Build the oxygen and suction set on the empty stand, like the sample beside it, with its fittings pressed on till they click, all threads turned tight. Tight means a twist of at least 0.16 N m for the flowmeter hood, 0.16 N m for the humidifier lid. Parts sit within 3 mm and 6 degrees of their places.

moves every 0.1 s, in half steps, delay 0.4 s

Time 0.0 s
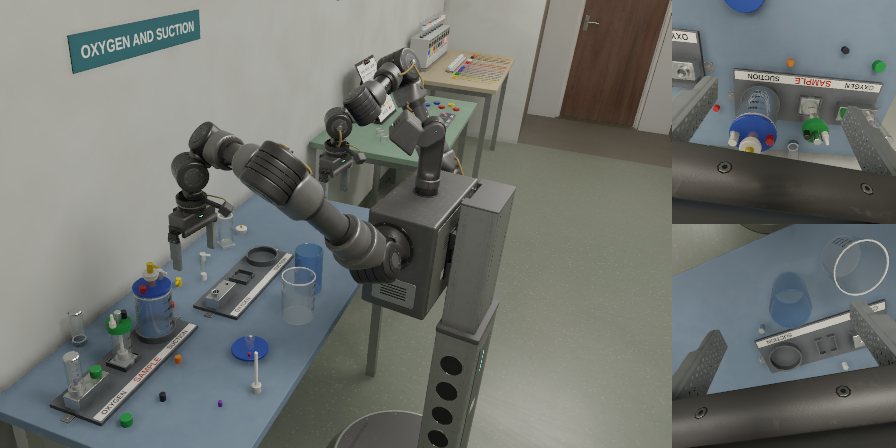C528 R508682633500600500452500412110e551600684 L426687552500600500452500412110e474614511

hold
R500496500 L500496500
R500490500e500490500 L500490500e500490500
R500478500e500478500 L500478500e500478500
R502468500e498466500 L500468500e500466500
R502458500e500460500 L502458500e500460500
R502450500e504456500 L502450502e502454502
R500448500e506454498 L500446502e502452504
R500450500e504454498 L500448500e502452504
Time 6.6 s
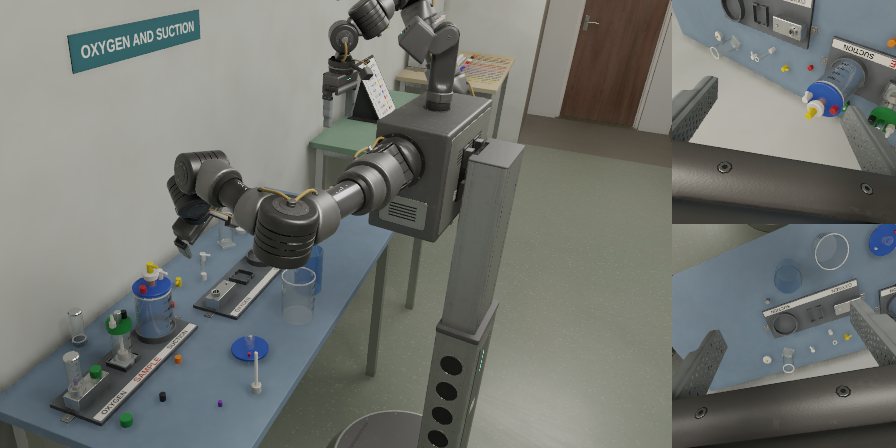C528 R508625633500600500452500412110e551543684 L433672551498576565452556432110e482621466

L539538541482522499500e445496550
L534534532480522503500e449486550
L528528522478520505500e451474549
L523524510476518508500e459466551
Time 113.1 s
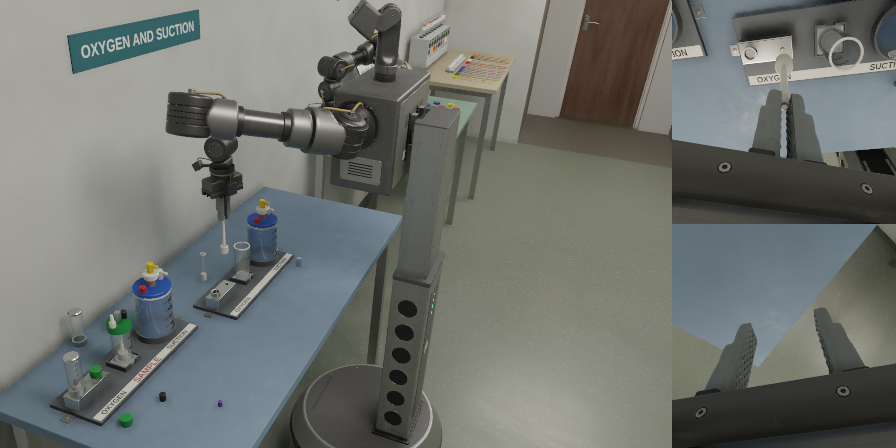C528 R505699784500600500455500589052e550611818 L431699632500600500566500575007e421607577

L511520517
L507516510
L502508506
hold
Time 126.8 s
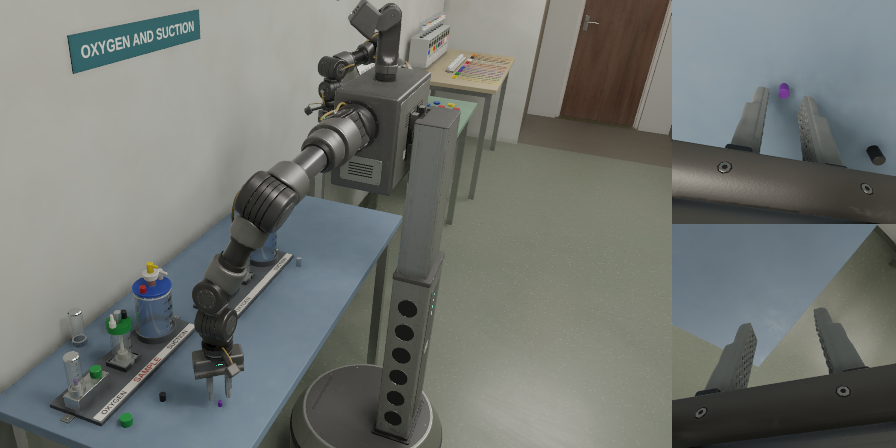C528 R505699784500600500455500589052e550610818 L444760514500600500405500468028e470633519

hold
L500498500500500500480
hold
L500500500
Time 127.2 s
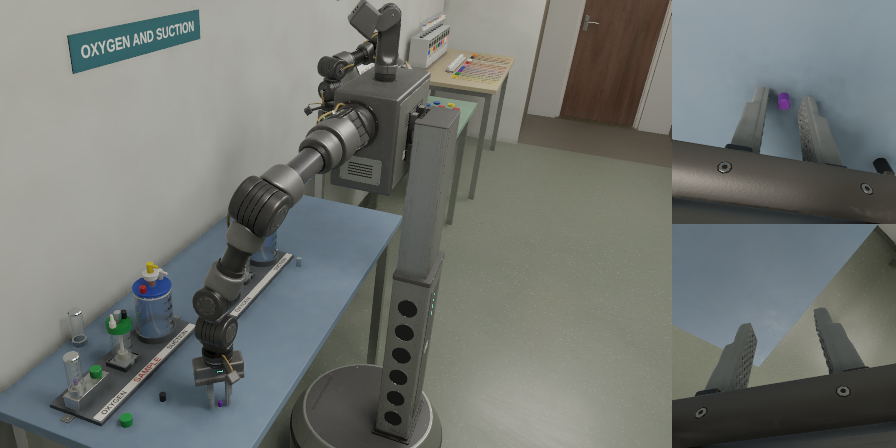C528 R505699784500600500455500589052e550610818 L444765514500600500405501468028e467636520

hold
hold
hold
hold
hold
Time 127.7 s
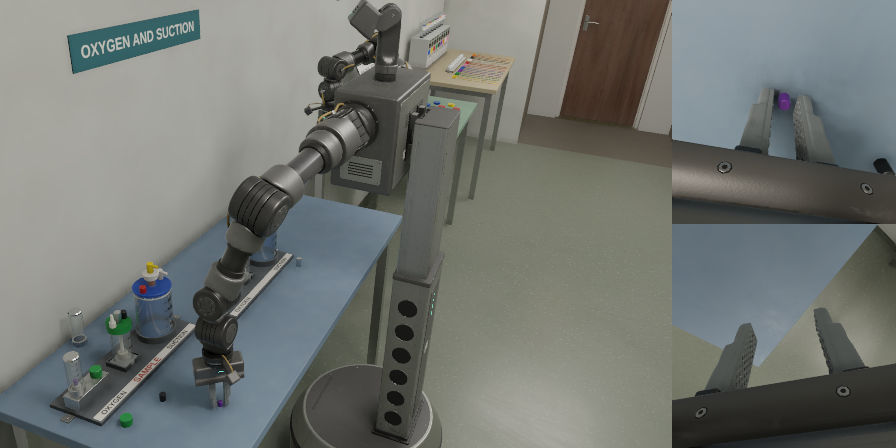C528 R505699784500600500455500589052e550610818 L444764514500600500405500468012e467636520

L500486504
L499468512
L492446537
L488434565
L482436595
L480444614
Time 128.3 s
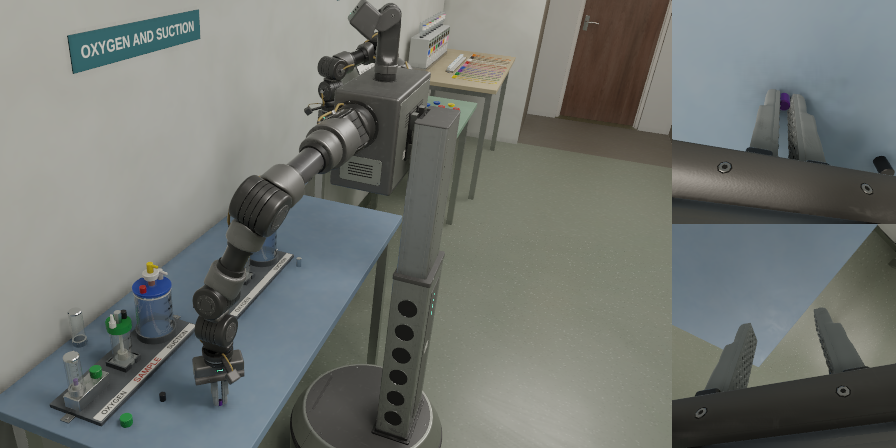C528 R505699784500600500455500589052e550610818 L444763515500600500405500469009e468636520

L476450626
L476452626
L476454626
L476452626
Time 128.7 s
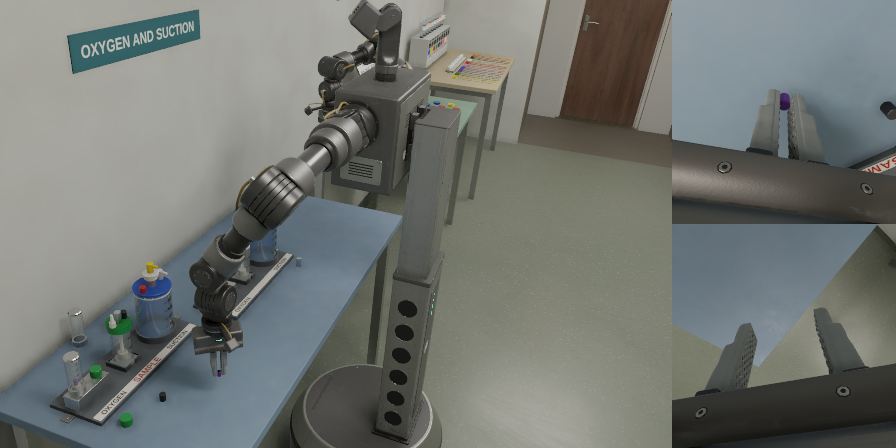C528 R505698784500600500455500589052e550610818 L441750529500600500405500468009e473630517

L477452628
L477452628
L478454626
L476452626
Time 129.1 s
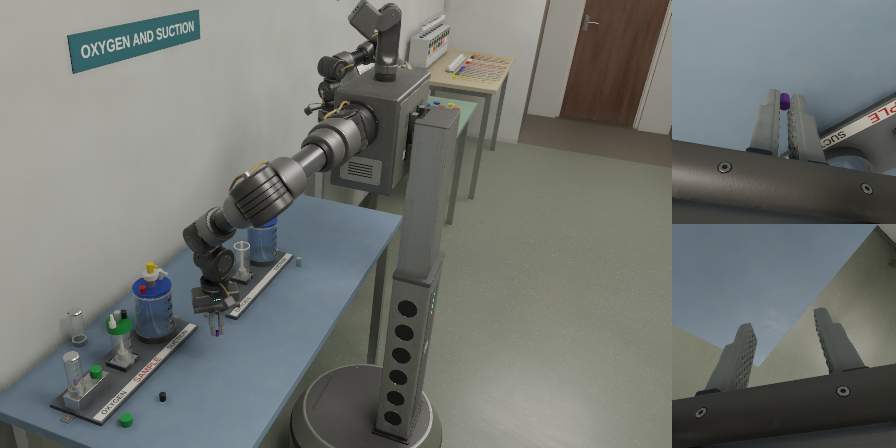C528 R505699784500600500455500589052e550610818 L436741555500600500405500468009e468630519

L476452626
L480456620e410488592
L483464605e420474592
L484472589e433462583
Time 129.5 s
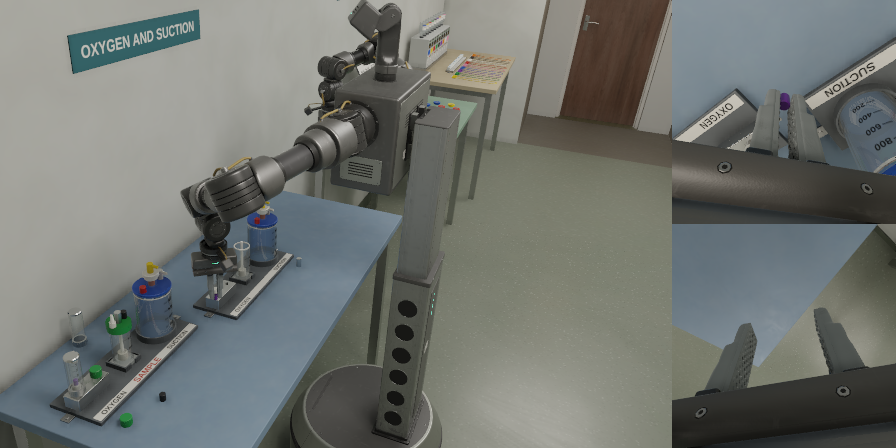C528 R505699784500600500455500589052e550610818 L431731581500600500405500469009e454633529

L489488569e451472571
L491504549e466486556
L494512530
L497514518
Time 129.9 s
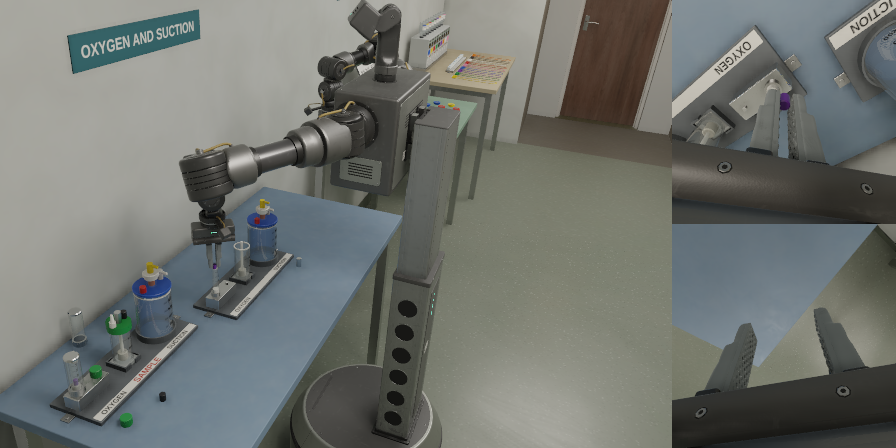C528 R505699784500600500455500589052e550611818 L427722604500600500405500469009e436632546

L498510506
hold
hold
L502500500
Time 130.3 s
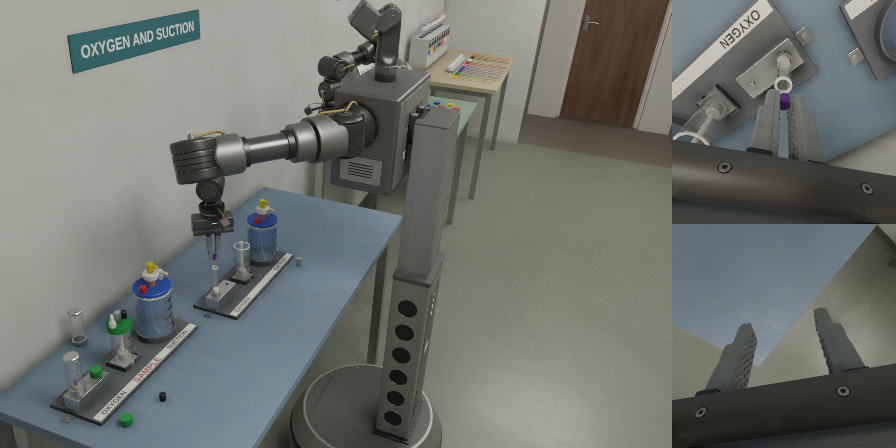C528 R505699784500600500455500589052e550611818 L425723613500600500405500468009e428628558

hold
L502504498
L502514496
L504522496
L502526498
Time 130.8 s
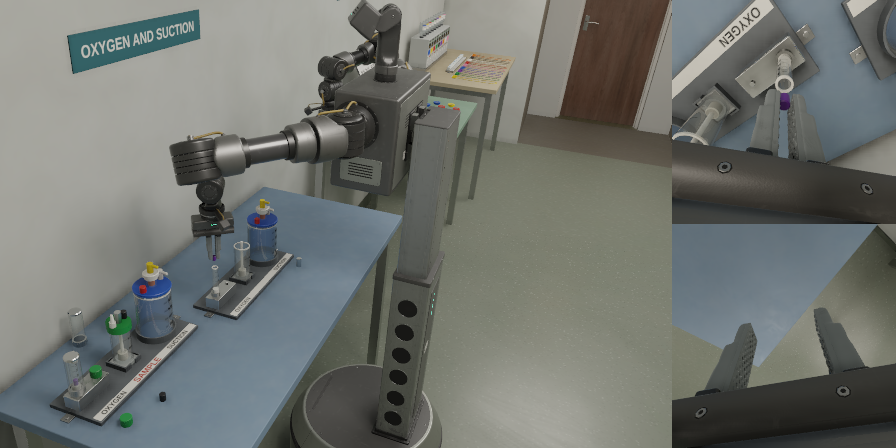C528 R505699784500600500455500589052e550611818 L425724613500600500405500468009e427629559

L500524498
L500520500
L500512502
hold
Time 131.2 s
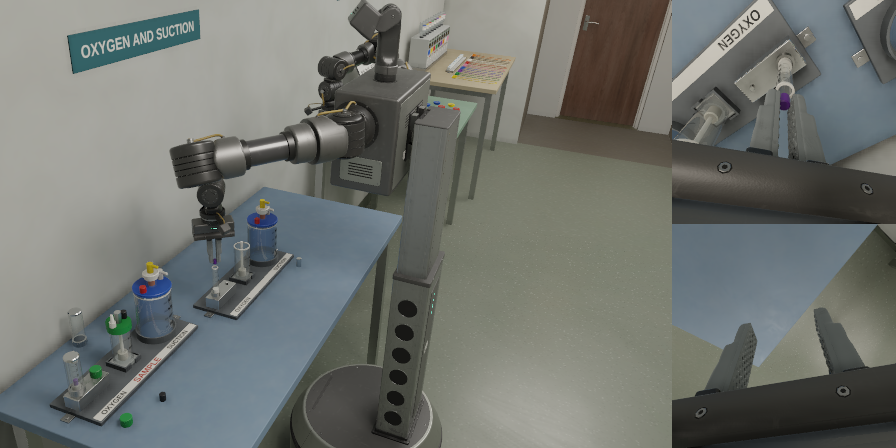C528 R505699784500600500455500589052e550611818 L425727613501600500405501468009e428631559

hold
hold
L500500498500500500507
hold
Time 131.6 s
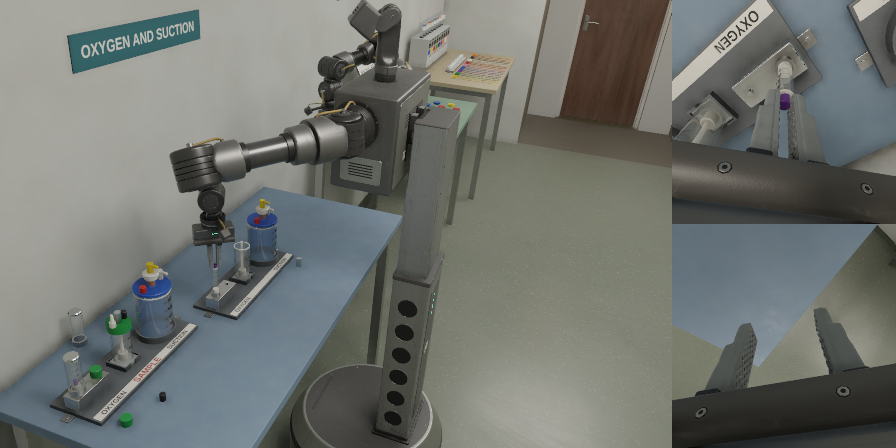C528 R505699784500600500455500589052e550611818 L425730613501600500405501469009e428633559

hold
hold
L500492500
L500482500
L500460500
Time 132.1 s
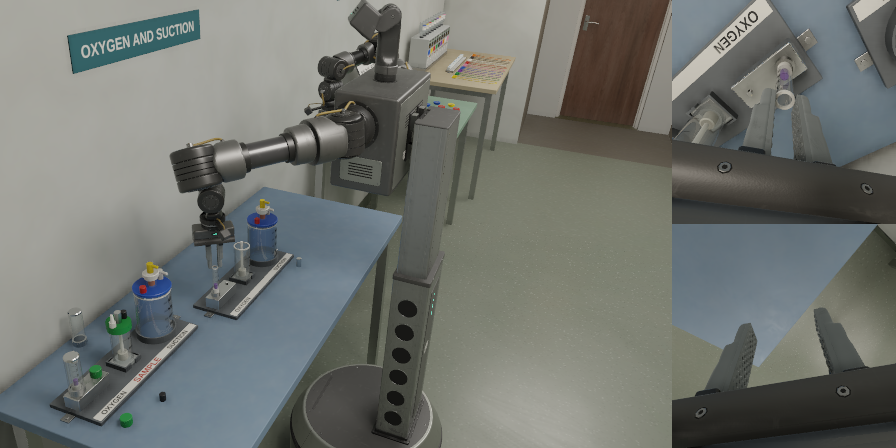C528 R505699784500600500455500589052e550611818 L425730613500600500405501469016e428633559

L502436500
Re500500500 L500412500e502436494
L500396500e502404500
L500396502e506404500
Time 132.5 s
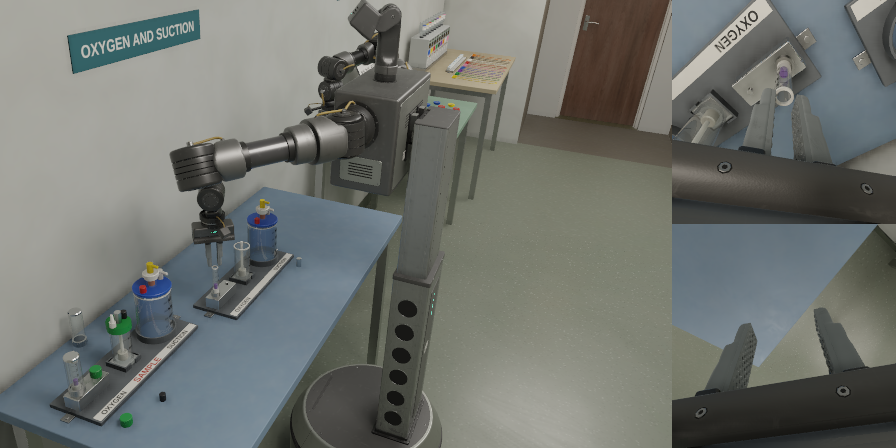C528 R505699784500600500455500589052e550611818 L425728613500600500405500468016e428632559

L500408502e510422499
L502434500e510446499
L500456498e508458501
L500476498e506470500
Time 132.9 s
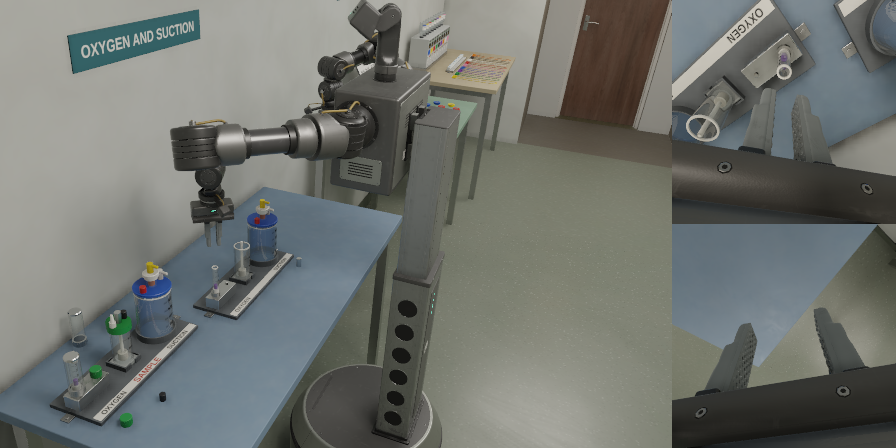C528 R505698784500600500455500589052e550610818 L425710613500600500405500469016e428620557

Le502488502
L500496500
hold
L500500500
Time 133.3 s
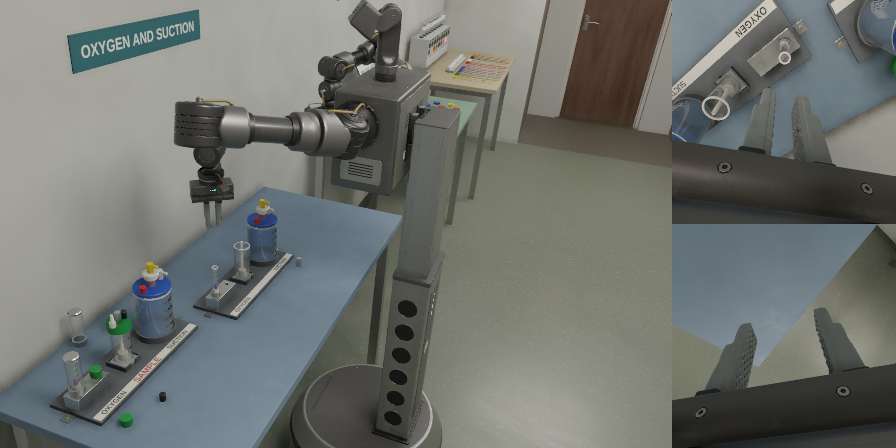C528 R505699784500600500455500589052e550610818 L425697613500600500405500468016e430607557

B499500500
B491500500
B476500500
B460500500
B450500500
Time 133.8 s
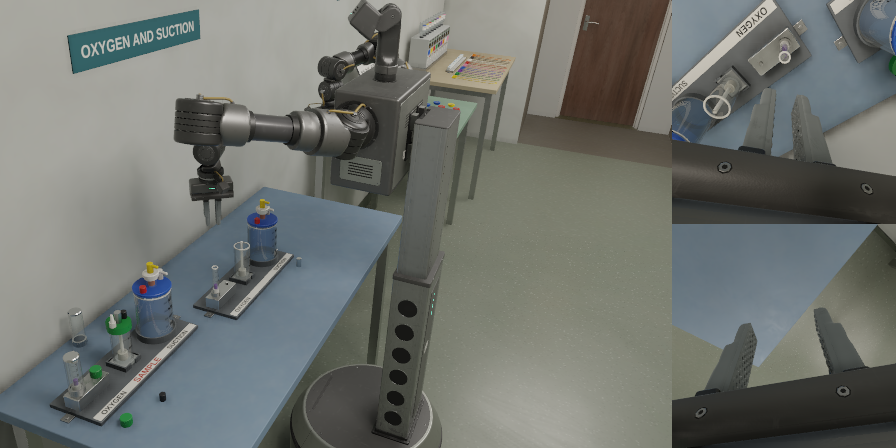C528 R505699784500600500455500589052e550611818 L425696613501600500405501468016e431605557

B446500499
B449500499
B461500500
B478500500
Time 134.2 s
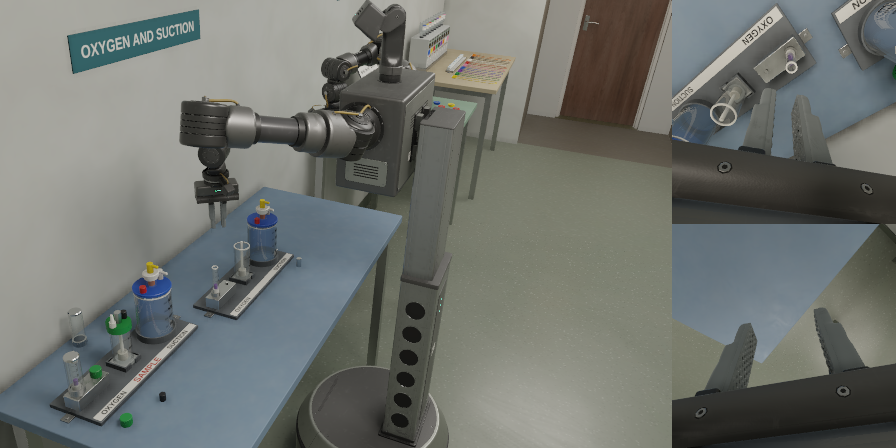C528 R511699781501600500455501589052e558611815 L432697610501600500405501468016e439606553

B493500499
B500500494
B501500488
B500500480
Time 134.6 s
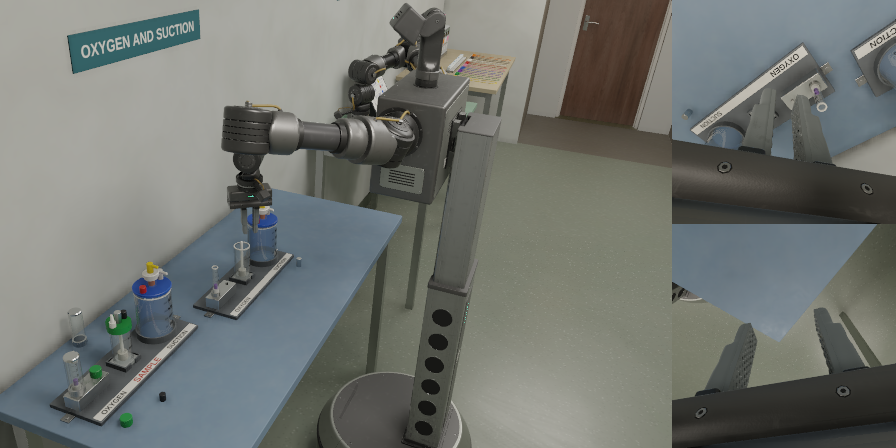C528 R533698772500600500455500589052e577611807 L454696602500600500405500469016e457606546

L508496499 B500500473
R508498499 B500500467
B500500460
B500500455
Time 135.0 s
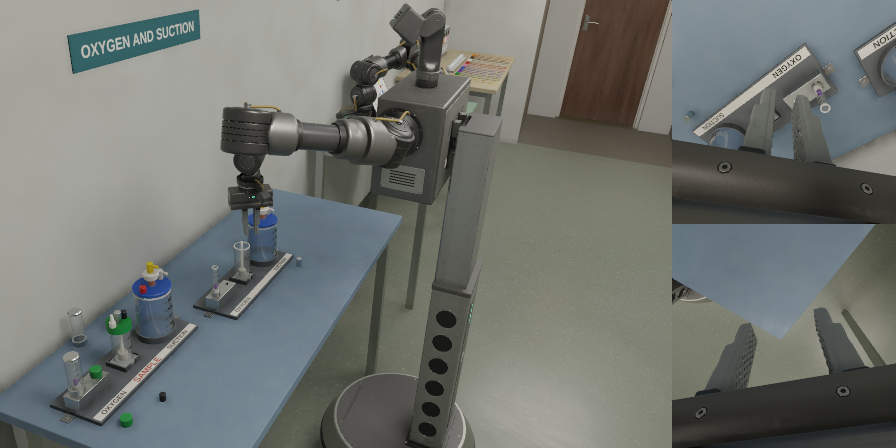C528 R534699773501600500456500590052e581611807 L452697604501600500405501470016e457606547

L496502502 B500500449
R502500500 B500500443
L504498502 B500500437
B500500432
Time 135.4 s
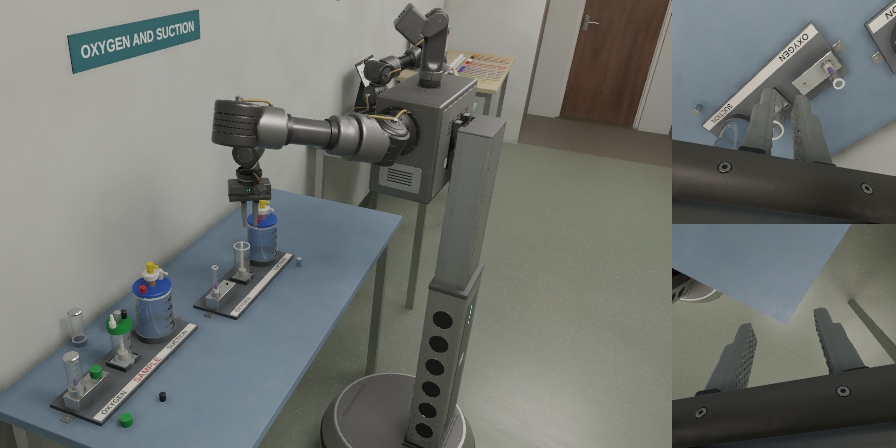C528 R547698776500600500465500594052e595611806 L450696615500600500402500479016e449606559

B500500429
R500500500 B500500424
B500500422
B500500417
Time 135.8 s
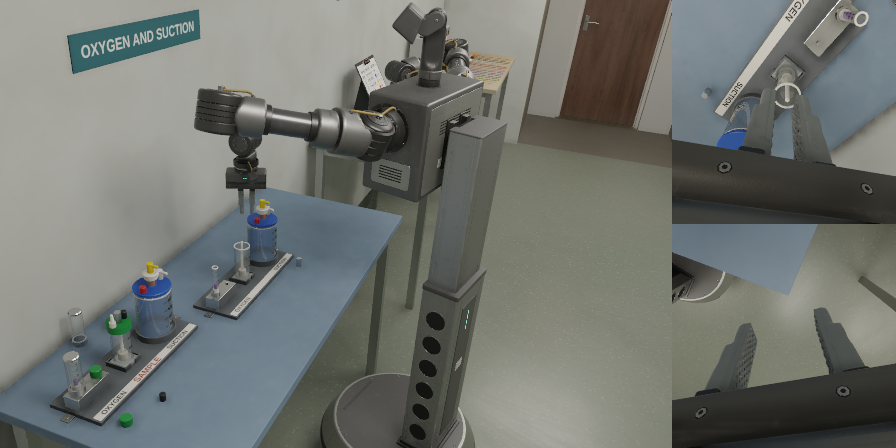C528 R568698780500600500480500598052e621611801 L446697636501600500400501494016e436606581

R504500500 L502498500 B500500415
B500500413
B500500411
B500500410
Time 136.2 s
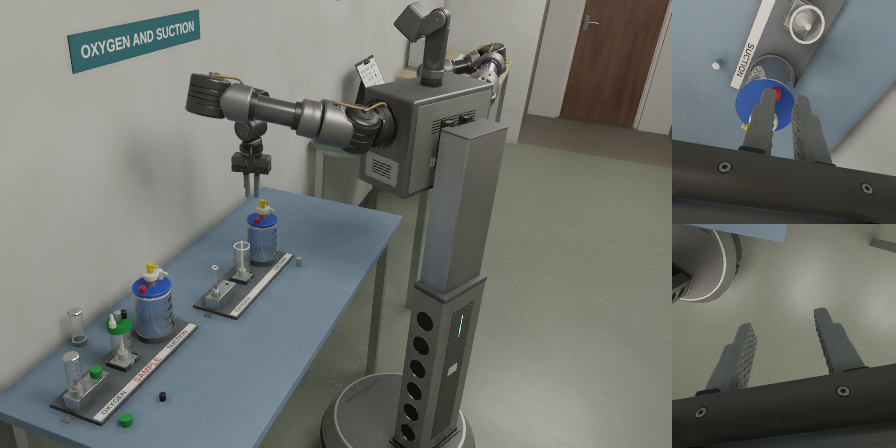C528 R596699780500600500501500600052e653611789 L447697665501600500401501516016e426606613

B500500410
B500500409
B500500409
B500500412
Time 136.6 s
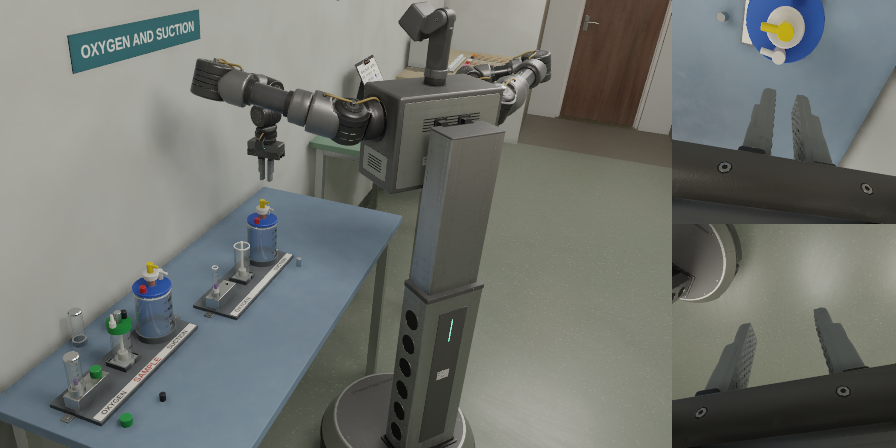C528 R629699771500600500526500597052e686611767 L456696697501600500408501540016e422605652

L500500500 B500500412
B500500414
B500500416
B500500421
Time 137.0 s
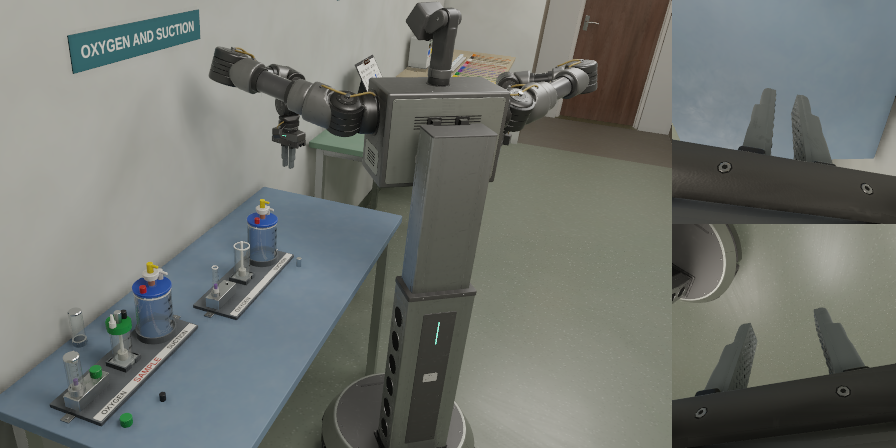C528 R659699754500600500549500587052e713611736 L473696727500600500421501562016e429605692

B500500424
B500500429
R498498500 L498500498 B500500433
B500500438
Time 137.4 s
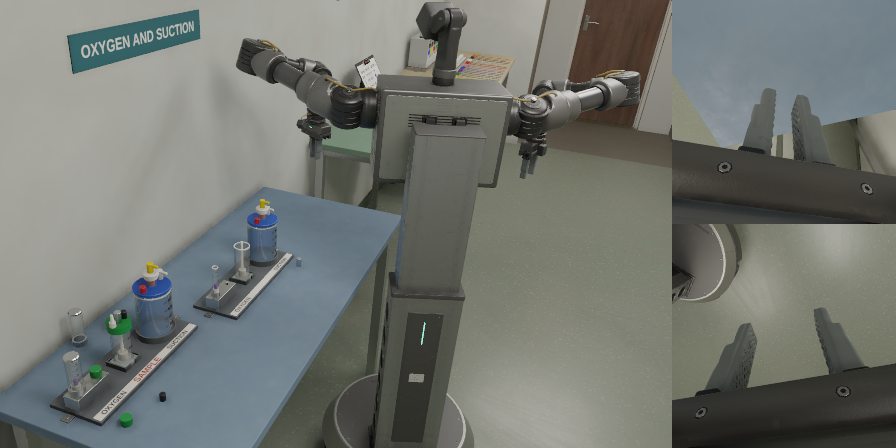C528 R683699732500600500569500572052e731611700 L496696751500600499439501579016e444606727

B500500443
R498500500 B500500447
B500500455
B500500461
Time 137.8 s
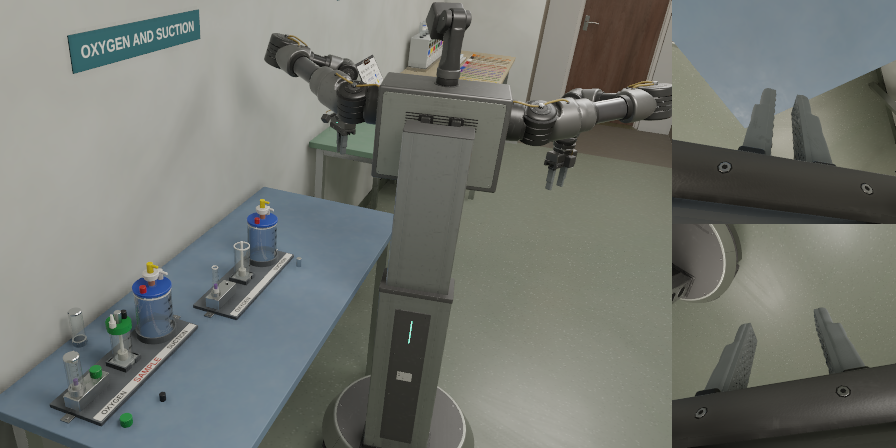C528 R699699708500600500583500556052e738611668 L519696766500600499456501590016e464606753

L498500500 B500500467
R498500502 B500500473
L496500500 B500500480
B500500487
